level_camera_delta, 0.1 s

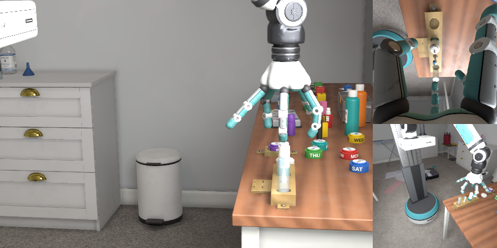R 205 297 1259, -1 100 0, 41 1 -91, 107, tips 0 -66 147, 110 -36 132, 35 48 147, -35 48 147, -113 -36 129. Base. Camera 433, -1 22 98, 100 2 0

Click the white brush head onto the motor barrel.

R500499493500483500481t500508500i503499497m493490500r507491500l500500500 B500500500
